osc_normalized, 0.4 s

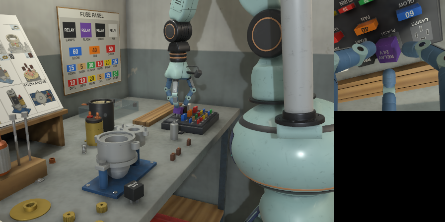R 309 -146 83, 0 -5 -100, 76 65 -3, 37, tips 0 -27 147, 22 13 146, -23 13 146. Base. Camera -97 827 329, 41 -88 -26, -91 -42 0

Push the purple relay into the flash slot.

[0.014, 0.002, 0.021, 0.056, -0.013, 0.000, 0.47, 0.000, 0.000, 0.000, 0.000, 0.000, 0.000, -0.004, 0.007, 0.006, 0.000, 0.000, 0.000]
